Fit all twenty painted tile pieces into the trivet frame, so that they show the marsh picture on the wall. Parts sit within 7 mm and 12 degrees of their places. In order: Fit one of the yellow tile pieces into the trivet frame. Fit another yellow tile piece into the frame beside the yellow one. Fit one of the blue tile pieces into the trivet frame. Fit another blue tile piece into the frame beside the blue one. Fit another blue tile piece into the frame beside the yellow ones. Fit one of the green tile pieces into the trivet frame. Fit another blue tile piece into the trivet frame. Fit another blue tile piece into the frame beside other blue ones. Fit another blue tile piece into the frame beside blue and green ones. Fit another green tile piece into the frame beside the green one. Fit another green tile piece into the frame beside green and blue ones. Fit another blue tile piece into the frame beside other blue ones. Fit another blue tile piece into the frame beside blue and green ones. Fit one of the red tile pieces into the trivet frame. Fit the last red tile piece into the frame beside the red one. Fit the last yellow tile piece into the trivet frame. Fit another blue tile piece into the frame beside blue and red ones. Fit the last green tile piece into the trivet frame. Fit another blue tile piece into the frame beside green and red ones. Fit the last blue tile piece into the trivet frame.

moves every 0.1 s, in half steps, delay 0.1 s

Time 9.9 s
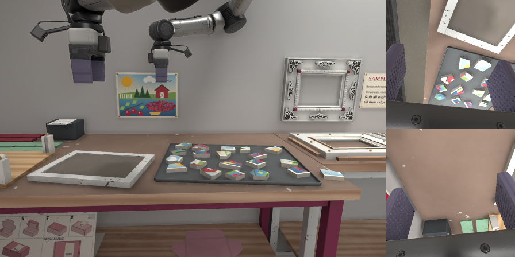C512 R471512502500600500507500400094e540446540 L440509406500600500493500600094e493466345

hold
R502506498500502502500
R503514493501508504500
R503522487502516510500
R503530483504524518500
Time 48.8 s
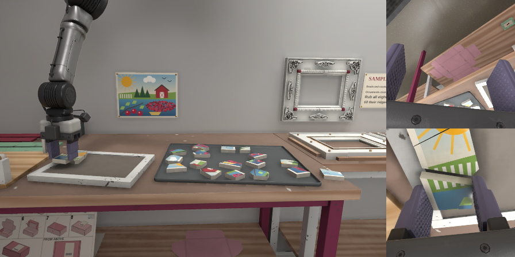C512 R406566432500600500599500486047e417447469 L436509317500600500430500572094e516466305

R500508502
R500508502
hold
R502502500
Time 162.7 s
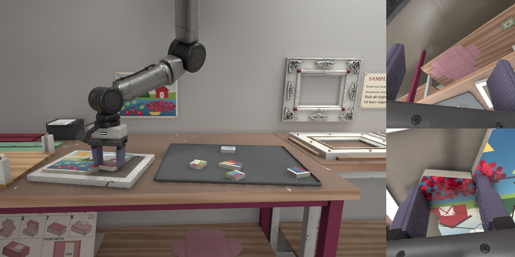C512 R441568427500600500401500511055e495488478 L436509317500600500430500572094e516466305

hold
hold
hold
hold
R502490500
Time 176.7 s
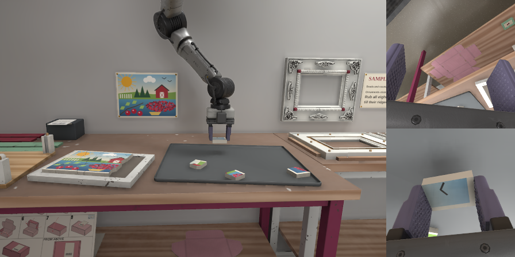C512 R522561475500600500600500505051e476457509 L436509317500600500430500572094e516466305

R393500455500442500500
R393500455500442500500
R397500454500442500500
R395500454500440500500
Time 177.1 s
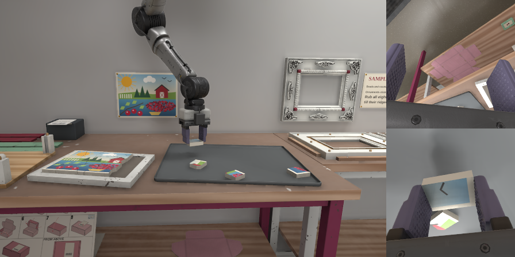C512 R499561465500600500589500546051e457456503 L436509317500600500430500572094e516466305

R395500454500440500500
R395500456500442500500
R399500457500442500500
R406502462500442500500
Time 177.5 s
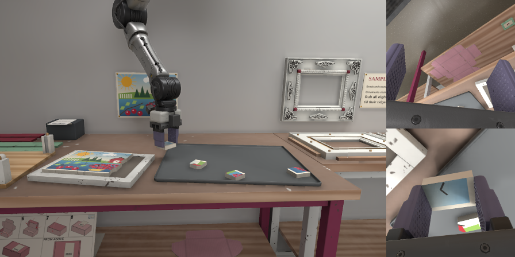C512 R476561455500600500560500580051e442453496 L436509317500600500430500572094e516466305

R421504465498446500500
R439508474500454500500
R462514483500468500500
R480516490500482500500
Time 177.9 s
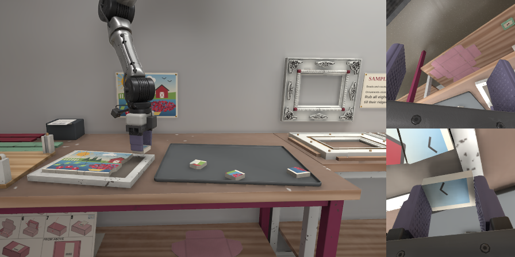C512 R459562448500600500524500597051e434451490 L436509317500600500430500572094e516466305

R493512497500492500500
R498504500
hold
R502498500500500500500
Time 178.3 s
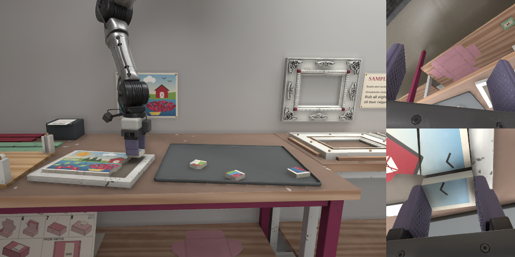C512 R456565446500600500515500599051e433452488 L436509317500600500430500572094e516466305

R500500500
R500506500
R502510500
R502512500500498500500
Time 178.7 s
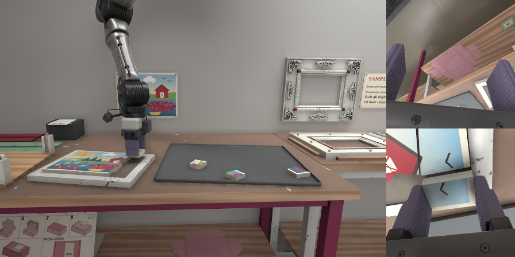C512 R456565447500600500515500599051e433452488 L436509317500600500430500572094e516466305

R500512500
R500512500
R500510500
R500506500
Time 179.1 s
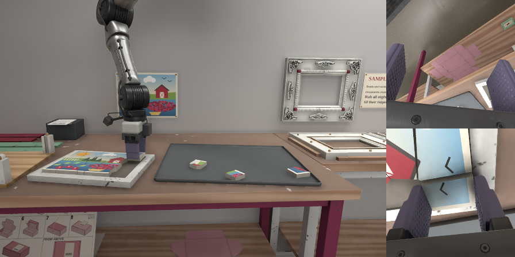C512 R456568446500600500514500599051e434454487 L436509317500600500430500572094e516466305

hold
hold
R500500500500500500504
hold
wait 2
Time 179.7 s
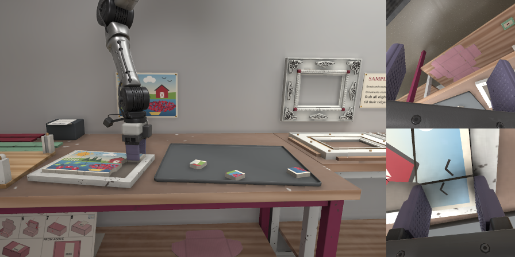C512 R456569446500600500514500599051e434455486 L436509317500600500430500572094e516466305

hold
hold
R502486500
R508474498500500500504
R528472496500502500500e497490505
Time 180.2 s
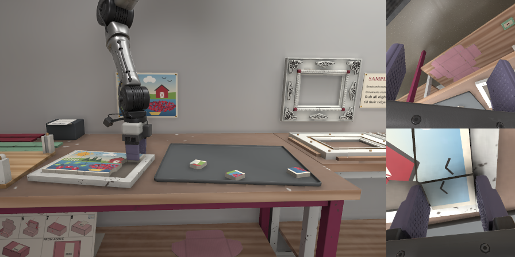C512 R457567446500600500514500599055e434454487 L436509317500600500430500572094e516466305

R552476494500506500500
R577486486500510500500
R595496485500514500500
R607500484500518500500
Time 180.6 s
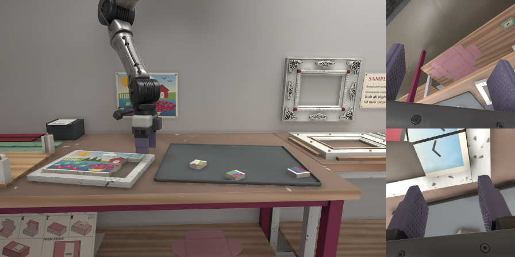C512 R467562445500600500519500598059e435455488 L436509317500600500430500572094e516466305

R611500483500520500500
R605500485500522500500
R599502484500522500500
R581508488500520500500
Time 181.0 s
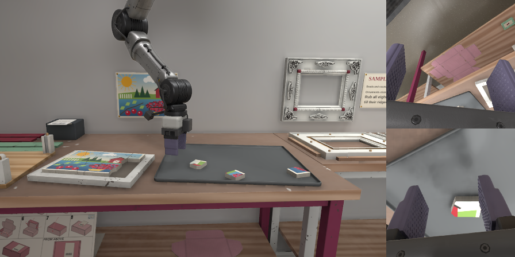C512 R490562442500600500533500594059e447465489 L436509317500600500430500572094e516466305

R564514491500516500500
R536520495500512500500
R516522499
R504514499500502500500
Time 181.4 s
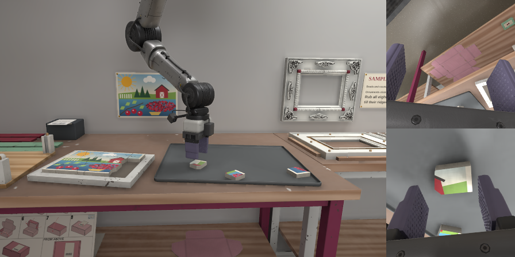C512 R505565440500600500545500589059e458473488 L436509317500600500430500572094e516466305

hold
hold
R498506500
R498512500
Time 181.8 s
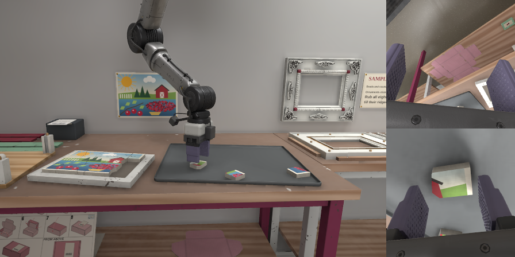C512 R505567440500600500546500589059e459474487 L436509317500600500430500572094e516466305

R498514500
R498512500
R498512500
R500512500
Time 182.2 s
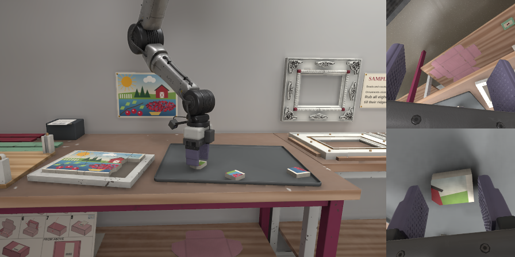C512 R505570440500600500546500589059e459475487 L436509317500600500430500572094e516466305

hold
R500502500
R498500500500500500487
hold
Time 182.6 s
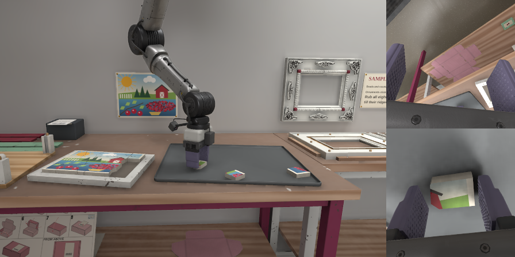C512 R505571440500600500546500589059e460475486 L436509317500600500430500572094e516466305

R500500500
hold
hold
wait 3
R500492500
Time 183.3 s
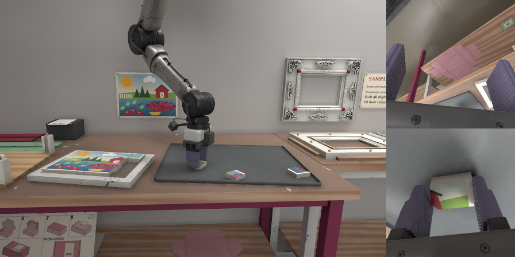C512 R505571440500600500546500589048e460475486 L436509317500600500430500572094e516466305

R500482500
R494472501500506500500
R486464501500514500500
R469464498500526500500
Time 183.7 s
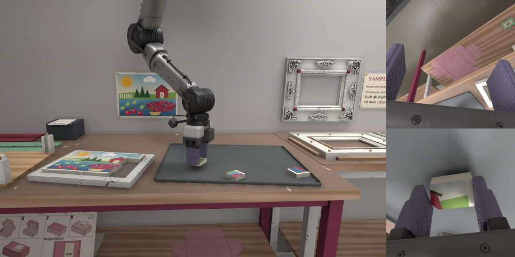C512 R504568440500600500547500588048e458474487 L436509317500600500430500572094e516466305

R448470496500536500500
R429482494500544500500
R414494491500552500500
R408500490500554500500e464472503
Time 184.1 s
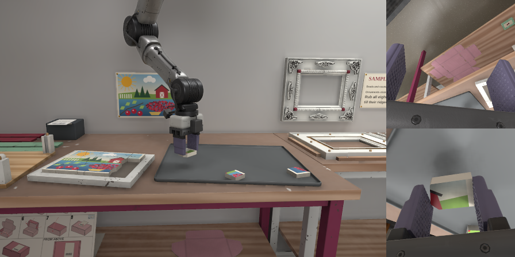C512 R494561439500600500568500573048e453467491 L436509317500600500430500572094e516466305

R409500492500554500500e464472501
R409500492500554500500
R413500493500552500500
R419500494498552500500
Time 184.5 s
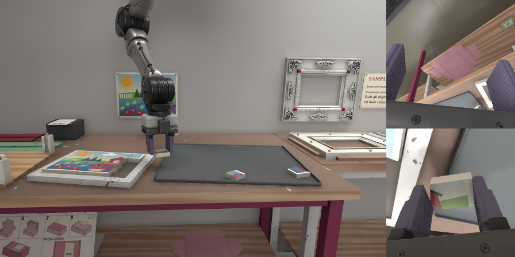C512 R474562437500600500592500540048e446461492 L436509317500600500430500572094e516466305

R429502494500552502500
R444506495500548500500
R458510496500542500500
R473512499500528500500
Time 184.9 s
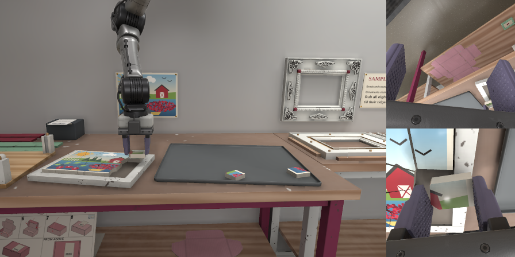C512 R458562435500600500600500502048e443459492 L436509317500600500430500572094e516466305

R487514498500516500500
R498508498500508500500
R500502500
hold
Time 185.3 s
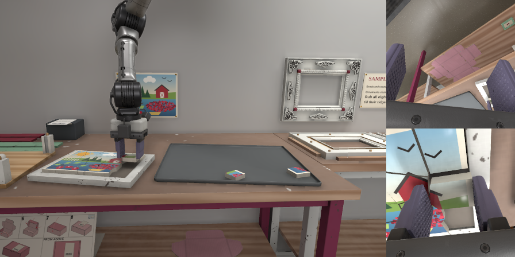C512 R455565435500600500599500486048e444460491 L436509317500600500430500572094e516466305

hold
R500504500
R500508500
R500510500
R498510500
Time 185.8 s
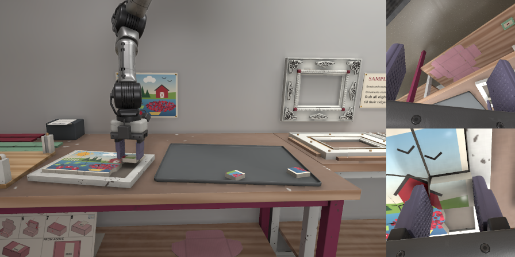C512 R454566435500600500599500486048e445461491 L436509317500600500430500572094e516466305

R496510501
R496508501
R498504500
hold
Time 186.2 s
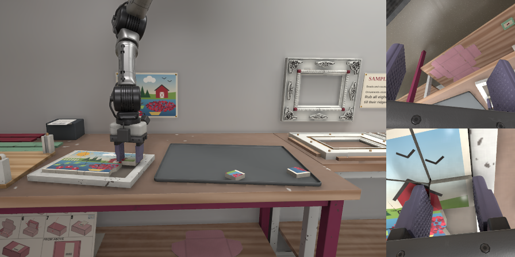C512 R454568435500600500599500486048e445462490 L436509317500600500430500572094e516466305

hold
R500500500500500500505
hold
hold
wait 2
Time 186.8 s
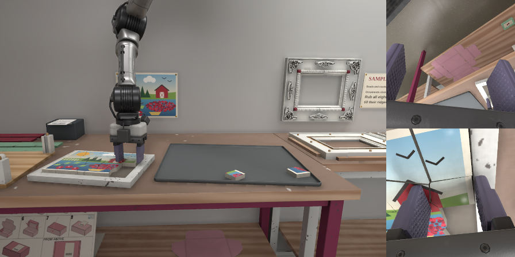C512 R454568435500600500599500487053e445462490 L436509317500600500430500572094e516466305

hold
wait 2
R504488499
R512474498
R533474493500496500500
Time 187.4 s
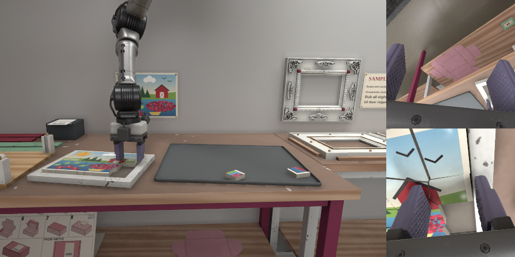C512 R454566435500600500599500487053e445461491 L436509317500600500430500572094e516466305

R559482488500492500500
R584490481500484500500
R600496478500478500500
R609500476500472500500
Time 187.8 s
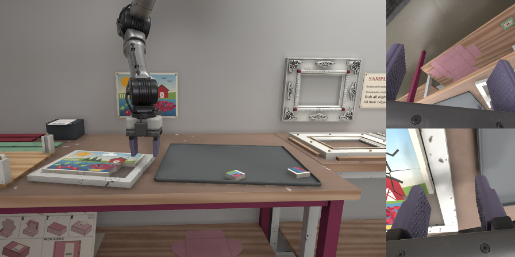C512 R469562432500600500600500495053e448463492 L436509317500600500430500572094e516466305

R615500474500468500500
R615500474500466500500
R613500473500466500500
R613500473500466500500
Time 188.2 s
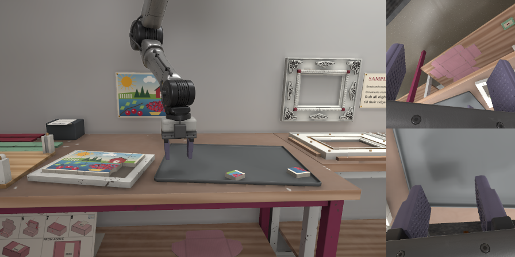C512 R494562427500600500598500520053e459472489 L436509317500600500430500572094e516466305

R613500475500466500500e553546469
R610500478500466500500e552542465
R600502478500466500500
R586508480500470498500
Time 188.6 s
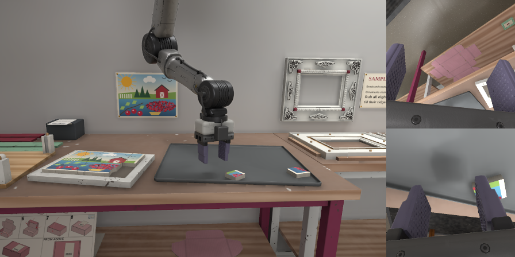C512 R518562422500600500590500544053e472482483 L436509317500600500430500572094e516466305

R568514484500474498500
R539520492500482500500
R516522497500490500500
R504514499
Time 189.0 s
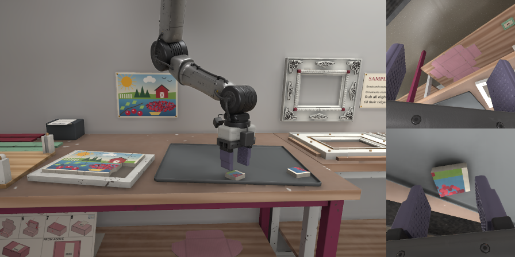C512 R530566419500600500581500559053e480488476 L436509317500600500430500572094e516466305

hold
hold
hold
R498506500
R498512500
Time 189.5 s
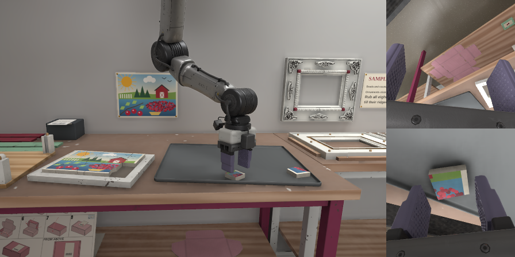C512 R531567419500600500580500560053e481488475 L436509317500600500430500572094e516466305

R500514500500498500500
R500514500
R500512500
R500510500
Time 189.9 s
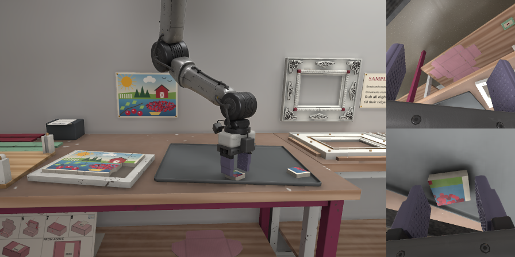C512 R530570419500600500580500560053e481489474 L436509317500600500430500572094e516466305

R500508500
hold
hold
R500498500500500500485
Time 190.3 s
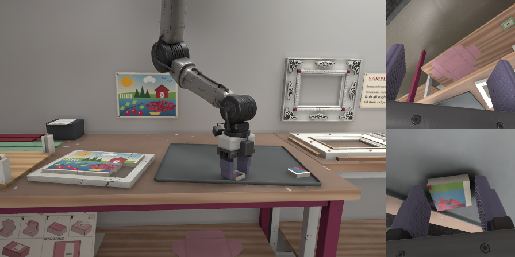C512 R530572419500600500580500560053e481489474 L436509317500600500430500572094e516466305

hold
hold
hold
hold
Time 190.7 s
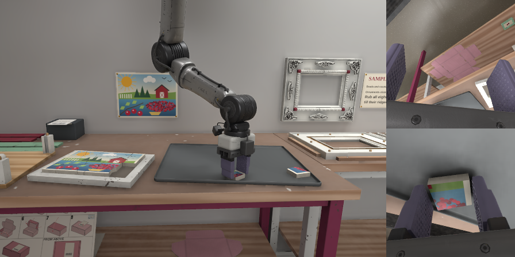C512 R530571419500600500580500560043e481489474 L436509317500600500430500572094e516466305

hold
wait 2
R500488500
R496474501
R482462504500504500500
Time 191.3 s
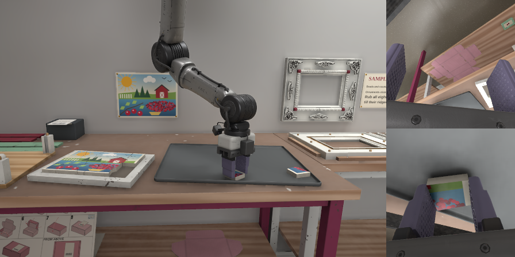C512 R530570419500600500580500560040e481489474 L436509317500600500430500572094e516466305

R462456504500508500500
R432466506500516500500
R404484507500524500500
R388494511500528500500e431466524
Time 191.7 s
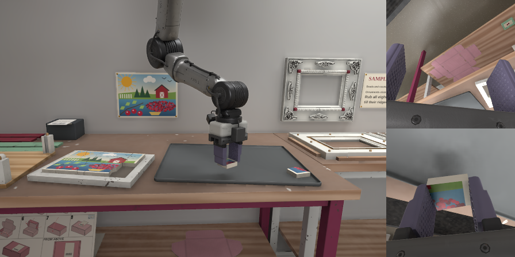C512 R522562420500600500584500555040e475485479 L436509317500600500430500572094e516466305

R382498512500532500500
R380500510500534500500
R382502510500534500500
R382500510500534502500
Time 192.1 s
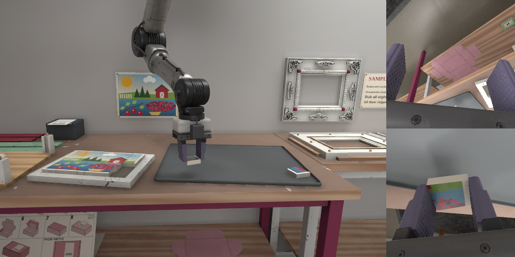C512 R497561422500600500594500534040e460477485 L436509317500600500430500572094e516466305

R382500512500534502500
R386500511500534500500
R392502510500534500500
R410504508500530500500
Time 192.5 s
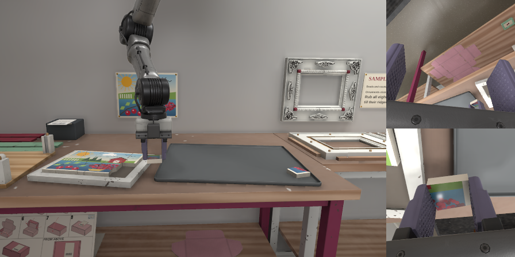C512 R471561424500600500600500508040e450468488 L436509317500600500430500572094e516466305

R428506507500524500500
R456512505500518500500
R476516503500512500500
R492512502
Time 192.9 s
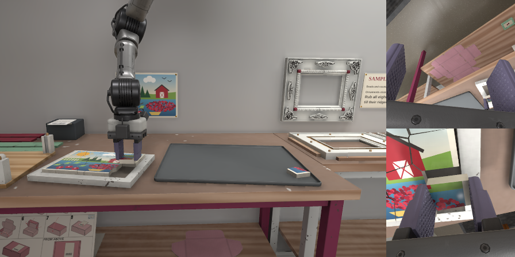C512 R455563425500600500599500489040e445465488 L436509317500600500430500572094e516466305

hold
R500500500
hold
hold
hold
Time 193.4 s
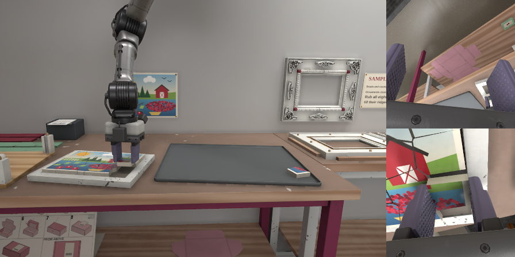C512 R454565425500600500599500487040e445465487 L436509317500600500430500572094e516466305

R500504500
R500508498
R500510498
R500510500
R498510502
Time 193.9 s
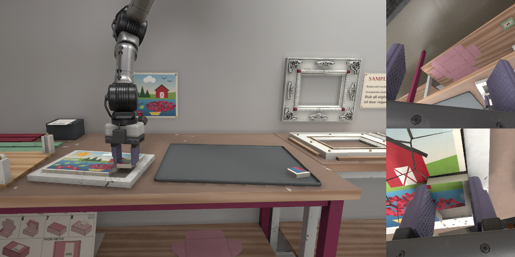C512 R454566425500600500599500487040e446466487 L436509317500600500430500572094e516466305

R498508500
R498504500
hold
hold
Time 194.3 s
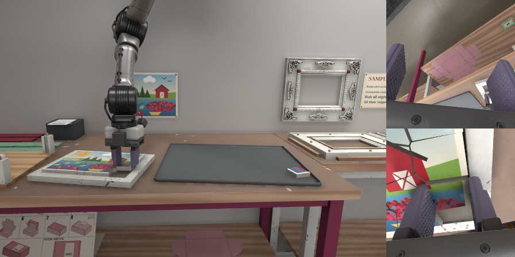C512 R453568425500600500599500487040e446467486 L436509317500600500430500572094e516466305

R500500500
R500500500500500500505
hold
hold
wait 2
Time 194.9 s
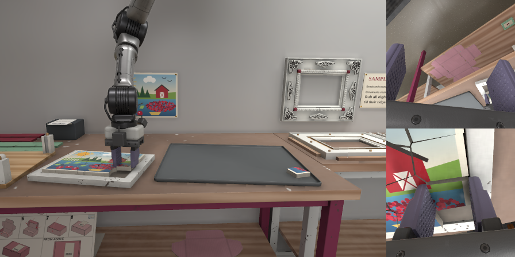C512 R453568425500600500599500487044e446467486 L436509317500600500430500572094e516466305

hold
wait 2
R506486499
R514474499500500500514
R539474500500502500500
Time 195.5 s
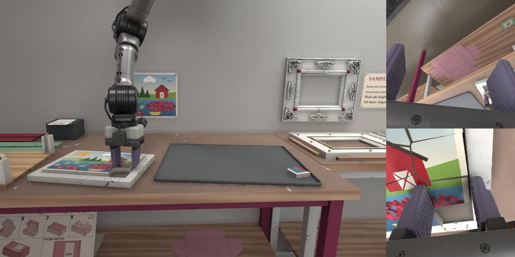C512 R454567425500600500599500487045e446467487 L436509317500600500430500572094e516466305

R565482499500508500500
R594492499500516500500
R610498500500522500500e559528510
R618500500500528500500e571532508
